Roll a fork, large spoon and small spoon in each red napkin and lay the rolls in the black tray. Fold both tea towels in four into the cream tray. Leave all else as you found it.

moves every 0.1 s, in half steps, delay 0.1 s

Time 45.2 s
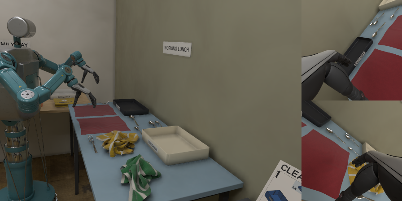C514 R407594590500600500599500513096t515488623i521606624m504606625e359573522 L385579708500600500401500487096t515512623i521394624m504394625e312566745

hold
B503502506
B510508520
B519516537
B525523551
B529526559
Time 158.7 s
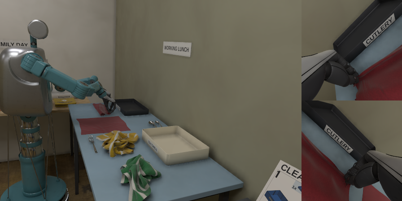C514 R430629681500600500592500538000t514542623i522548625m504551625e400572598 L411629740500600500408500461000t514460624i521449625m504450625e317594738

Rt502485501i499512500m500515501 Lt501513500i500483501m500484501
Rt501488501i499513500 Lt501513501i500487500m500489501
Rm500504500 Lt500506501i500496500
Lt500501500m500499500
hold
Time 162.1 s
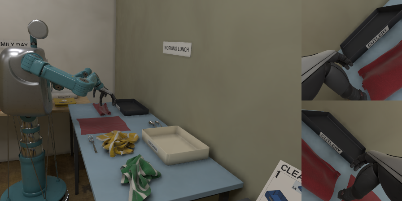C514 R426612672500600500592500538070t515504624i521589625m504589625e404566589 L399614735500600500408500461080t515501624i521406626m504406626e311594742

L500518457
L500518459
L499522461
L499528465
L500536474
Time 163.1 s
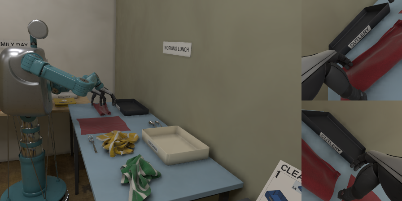C514 R426612672500600500592500538070t515504624i521589625m504589625e404566589 L399628721500600500408500461080t515501624i521406626m504406626e309600734

hold
L500502500
hold
hold
Lt500494500i500504500m500505500
Lt500489500i500510500m500511500
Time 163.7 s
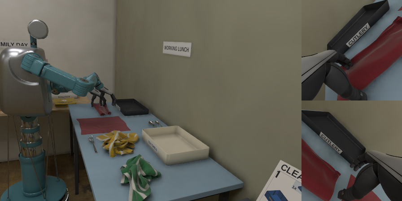C514 R426612672500600500592500538070t515504624i521589625m504589625e404566589 L399630721500600500408500461078t515500624i521407626m504407626e309600734

Lt500488500i500511500m500512500
Lt500489500i500511500m500512500
Lt500489500i500511500m500512500
Lt500490500i500510500m500505500
Lt500492500i500505500m500506500
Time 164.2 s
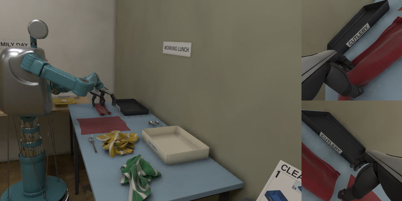C514 R426612672500600500592500538070t515504624i521589625m504589625e404566589 L399630721500600500408500461047t515485625i521423626m504424626e309600734

Lt500497500i500503500
Lt500501500m500501500
Lt500496499i500506499m500502499
Lt501491499i500508499m500504499
Lt501489498i500508498m500505499
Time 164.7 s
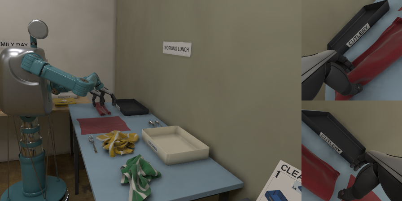C514 R426612672500600500592500538070t515504624i521589625m504589625e404566589 L399629721500600500408500461035t515479624i521431625m504427625e309600734

Li500506499m500505499
Lt500496499
Lt499500501i500501501m500502500
Lt499502501i500499501
hold
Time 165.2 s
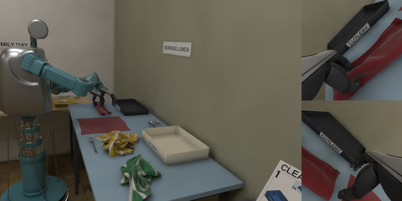C514 R426612672500600500592500538070t515504624i521589625m504589625e404566589 L399629721500600500408500461024t516472624i521436625m504431625e309600734

Li500501500m500502500
hold
Lt500501500i500501500
hold
Li500499500
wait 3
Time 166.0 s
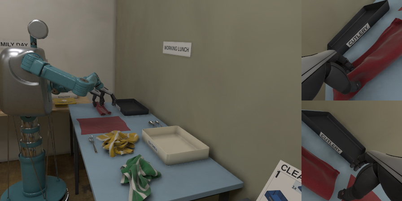C514 R426612672500600500592500538070t515504624i521589625m504589625e404566589 L399629721500600500408500461025t516474624i521436625m504432625e309600734

hold
hold
hold
R496500505t500503500i500497500m500497500 Lt500501500
R492500510502500501500t500507500i500496500m500498500 L498500499498500499500t500505501i500495501m500496501
R488502514504500502500t500502500i500497500m500498500 L498498499496500498500t500513501i500485501m500488501
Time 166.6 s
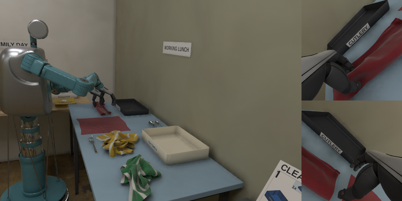C514 R426612673499600500592500538065t515507624i521587625m504587625e403566589 L399629721500600500408500461027t515475624i521435625m504432625e309600734

R483502519506500502500i500499500m500499500 L497496501496500498500t500517500i500480500m500483500
R479504526507500503500e498504514 L496496500494500498500t500515500i500483500m500486500
R475508529507500503500 L496496500494500498500t500508499
R473512530507500503500 L496496500494500498500t500503500m500497500
R473514528509500504500 L496496498494500498500
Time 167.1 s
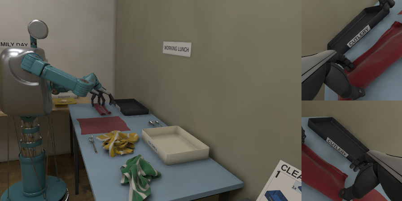C514 R420614680497600506592500538064t515507624i521586625m504587625e402568593 L398628721502600495408500461063t515492624i521414626m504414626e307600735

R473516528509500504500 L496498498493500497500
R475516529508500501500 L496498500493500497500
R475520529507500503500 L497500501494500498500
R476524527506500502500 L498502499494500498500
R482528518506500502500 L496502498493500497500
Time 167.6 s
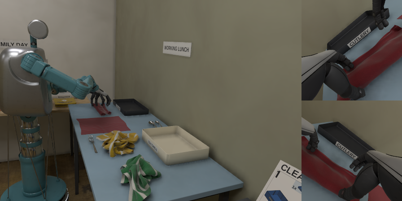C514 R414618687495599513592500538064t515507624i521586625m504587625e400572597 L397628720504599490408500461064t515493624i521414626m504414626e305600735

R486532514506500502500 L496500500493500497500
R493532508e493512501 L497500501494500498500
R497530503e496508500 L500500500496500498500
R500522500e496506498 L500502500
R500518500 L498500499498500499500
